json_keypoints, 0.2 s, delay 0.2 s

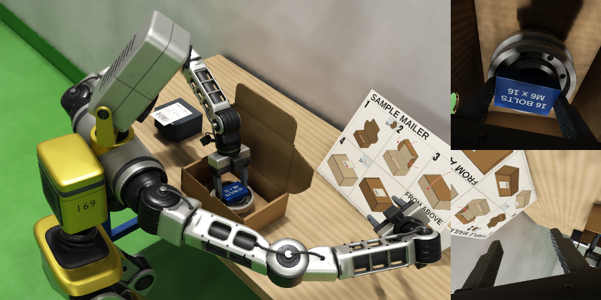R 550 -434 191, 40 81 -42, -81 10 -58, 64. L 349 -85 60, 1 -26 -97, 100 4 0, 74. Base. Camera -354 -989 1125, 46 63 -63, 84 -54 8
{"right": {"points": [501.8, -531.1, 241.6, 584.4, -438.0, 215.4, 516.3, -429.2, 166.9]}, "left": {"points": [347.6, -54.1, 175.8, 395.7, -82.9, 59.7, 301.7, -86.8, 59.9]}, "base": [0.0, 0.0, 0.000]}

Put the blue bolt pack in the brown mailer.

{"right": {"points": [501.6, -531.4, 241.8, 584.2, -438.3, 215.6, 516.1, -429.5, 167.1]}, "left": {"points": [347.1, -54.4, 172.8, 403.2, -82.6, 56.9, 294.2, -87.2, 56.7]}}
